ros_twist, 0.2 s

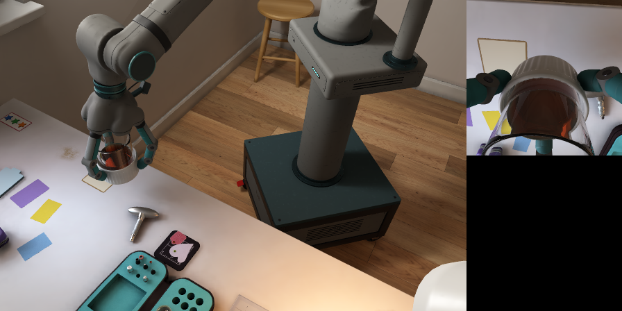R 698 331 94, 13 5 -99, -31 95 1, 80, tips 0 -50 178, 43 25 178, -44 25 178. Camera 591 986 733, -16 -68 -71, -97 23 0

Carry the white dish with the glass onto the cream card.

twist: {linear: {x: 0.132, y: -0.128, z: -0.020}, angular: {x: 0.00, y: 0.00, z: 0.00}}
gripper: {position: 0.066}
thumb: {thumb_x: 0.000, thumb_y: 0.000, thumb_z: 0.000}
index: {index_x: 0.000, index_y: 0.000, index_z: 0.000}
middle: {middle_x: 0.000, middle_y: 0.000, middle_z: 0.000}
